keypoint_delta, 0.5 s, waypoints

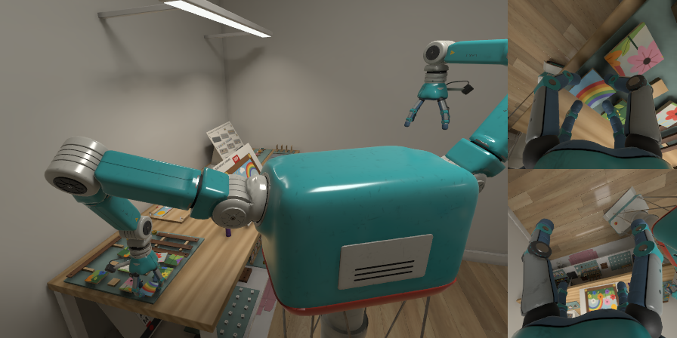R 571 190 894, 0 100 0, -99 0 -15, 126, tips 0 -73 123, 72 0 123, 0 72 123, -72 0 123. L -354 624 658, 0 100 -1, -96 0 28, 49, tips 0 31 123, 31 0 123, 0 -31 123, -31 0 123. Base. Camera 654, -1 35 94, 100 4 0

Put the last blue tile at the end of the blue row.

R500500500500500500500500500i500500500r500500500 L500500500515500497485500504t500492498i491500498m500510497r509500498 B500500499
